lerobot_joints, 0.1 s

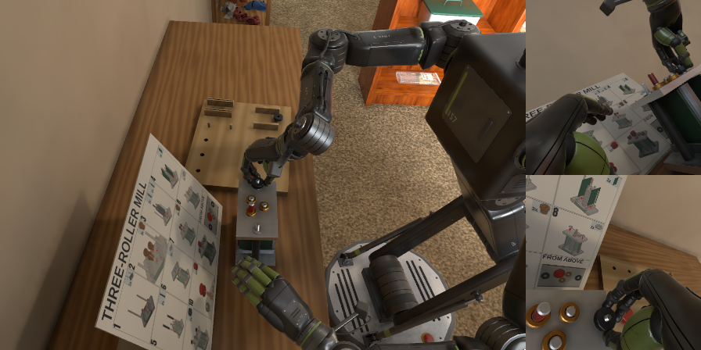R joints 87 7 -91 80 54 -105 113, 547 -26 158, 0 -1 -100, 72 -70 0, 15, tips 10 31 123, 26 66 126, 6 58 122, -10 43 56, -22 42 51. L joints 27 40 -26 73 138 -45 -88, 581 207 107, 44 -67 -60, -42 43 -80, 96, tips 15 12 123, 21 -106 124, 4 -106 125, -13 -107 122, -28 -104 102. Torso joints 439. Base. Camera 667 555 839, -14 -65 -74, -99 16 5
{"right_j1.pos": 87.2, "right_j2.pos": 7.0, "right_j3.pos": -90.5, "right_j4.pos": 80.5, "right_j5.pos": 53.7, "right_j6.pos": -105.4, "right_j7.pos": 113.3, "right_grip.pos": 16, "right_thumb_x.pos": 9.6, "right_thumb_y.pos": 31.4, "right_thumb_z.pos": 123.3, "right_index_x.pos": 25.9, "right_index_y.pos": 65.7, "right_index_z.pos": 125.9, "right_middle_x.pos": 5.5, "right_middle_y.pos": 57.6, "right_middle_z.pos": 122.4, "right_ring_x.pos": -10.2, "right_ring_y.pos": 43.0, "right_ring_z.pos": 55.9, "right_little_x.pos": -22.1, "right_little_y.pos": 41.8, "right_little_z.pos": 50.6, "left_j1.pos": 27.5, "left_j2.pos": 40.0, "left_j3.pos": -25.9, "left_j4.pos": 73.3, "left_j5.pos": 138.1, "left_j6.pos": -45.3, "left_j7.pos": -88.2, "left_grip.pos": 100, "left_thumb_x.pos": 15.0, "left_thumb_y.pos": 12.0, "left_thumb_z.pos": 123.1, "left_index_x.pos": 21.1, "left_index_y.pos": -105.7, "left_index_z.pos": 124.2, "left_middle_x.pos": 4.0, "left_middle_y.pos": -106.2, "left_middle_z.pos": 125.3, "left_ring_x.pos": -12.5, "left_ring_y.pos": -106.9, "left_ring_z.pos": 121.5, "left_little_x.pos": -28.1, "left_little_y.pos": -104.4, "left_little_z.pos": 102.2, "t1.pos": 438.6, "forward.pos": 0.0, "left.pos": 0.0, "turn_left.pos": 0.0}

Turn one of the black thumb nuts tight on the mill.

{"right_j1.pos": 87.3, "right_j2.pos": 6.6, "right_j3.pos": -90.4, "right_j4.pos": 79.9, "right_j5.pos": 53.8, "right_j6.pos": -105.3, "right_j7.pos": 113.2, "right_grip.pos": 21, "right_thumb_x.pos": 9.6, "right_thumb_y.pos": 28.4, "right_thumb_z.pos": 123.3, "right_index_x.pos": 24.9, "right_index_y.pos": 68.7, "right_index_z.pos": 125.9, "right_middle_x.pos": 6.5, "right_middle_y.pos": 62.6, "right_middle_z.pos": 123.4, "right_ring_x.pos": -10.7, "right_ring_y.pos": 42.4, "right_ring_z.pos": 55.8, "right_little_x.pos": -21.6, "right_little_y.pos": 41.8, "right_little_z.pos": 50.5, "left_j1.pos": 27.5, "left_j2.pos": 40.0, "left_j3.pos": -25.9, "left_j4.pos": 73.1, "left_j5.pos": 138.2, "left_j6.pos": -45.4, "left_j7.pos": -88.2, "left_grip.pos": 100, "left_thumb_x.pos": 15.0, "left_thumb_y.pos": 11.9, "left_thumb_z.pos": 123.1, "left_index_x.pos": 21.1, "left_index_y.pos": -105.6, "left_index_z.pos": 124.2, "left_middle_x.pos": 4.0, "left_middle_y.pos": -106.2, "left_middle_z.pos": 125.3, "left_ring_x.pos": -12.6, "left_ring_y.pos": -106.9, "left_ring_z.pos": 121.5, "left_little_x.pos": -28.2, "left_little_y.pos": -104.3, "left_little_z.pos": 102.2, "t1.pos": 438.6, "forward.pos": 0.0, "left.pos": 0.0, "turn_left.pos": 0.0}
